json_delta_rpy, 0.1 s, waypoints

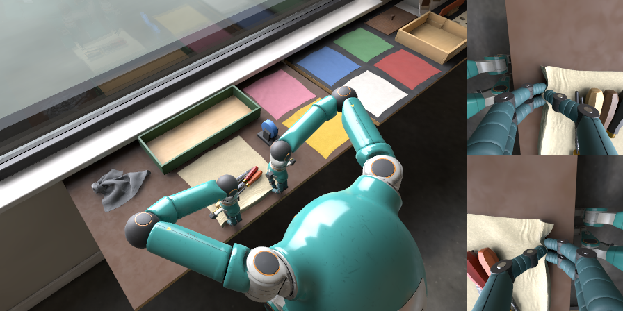R 377 -98 15, 0 0 -100, -100 -1 0, 0, tips 0 -7 142, 12 7 144, -12 7 144. L 377 126 15, -1 -2 -100, 100 0 -1, 0, tips 0 6 142, 12 -6 144, -12 -6 145. Base. Camera -69 425 1119, 49 -35 -80, -61 -79 -2

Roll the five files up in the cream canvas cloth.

{"right": {"position": {"x": -0.2, "y": -0.4, "z": -1.8}, "rotation": {"roll": -0.2, "pitch": 0.1, "yaw": -0.5}, "thumb": {"thumb_x": 0.0, "thumb_y": 14.6, "thumb_z": -7.1}, "index": {"index_x": 0.0, "index_y": -12.9, "index_z": -5.9}, "middle": {"middle_x": 0.0, "middle_y": -12.8, "middle_z": -5.8}}, "left": {"position": {"x": 0.0, "y": 0.7, "z": -2.0}, "rotation": {"roll": 0.1, "pitch": 0.0, "yaw": 0.1}, "grip": 0.01, "thumb": {"thumb_x": 0.0, "thumb_y": -14.7, "thumb_z": -7.9}, "index": {"index_x": 0.0, "index_y": 12.7, "index_z": -5.9}, "middle": {"middle_x": 0.0, "middle_y": 12.7, "middle_z": -5.9}}, "base": {"forward": 0.3, "left": 0.0, "turn_left": 0.0}}
